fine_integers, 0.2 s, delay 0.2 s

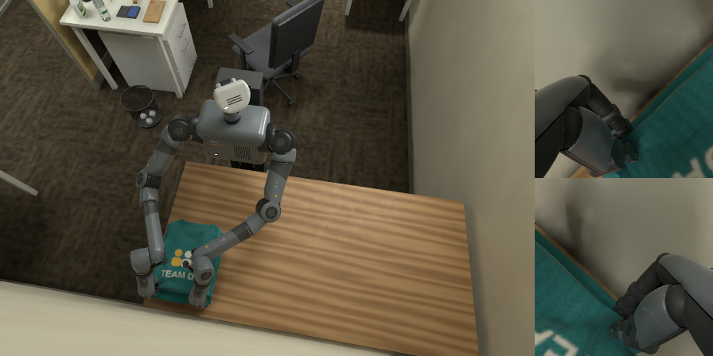R 713 -242 92, -6 0 -100, 99 13 -6, 1, tips 17 34 123, 24 51 125, 6 51 125, -13 48 121. L 713 -48 90, -5 1 -100, -99 16 5, 2, tips 15 -32 124, 24 -51 125, 6 -51 125, -13 -47 120. Base. Camera 763 263 1557, -41 -7 -91, -16 99 0
71332,-24232,9216,-20401,-23337,577,52,1658,3392,12344,2380,5096,12509,560,5093,12478,-1263,4776,12088,71253,-4780,8973,20093,-23733,-568,244,1516,-3215,12371,2381,-5099,12511,560,-5119,12489,-1260,-4733,12049,0,0,0

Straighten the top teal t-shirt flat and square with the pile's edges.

71678,-24272,9227,-20475,-23419,499,0,2149,6828,10748,2179,2874,11403,560,3984,11864,-1216,4779,12046,71615,-4693,8905,20185,-23808,-484,0,2077,-6802,10751,2183,-2929,11420,560,-3993,11878,-1275,-4320,11849,-14,0,-1
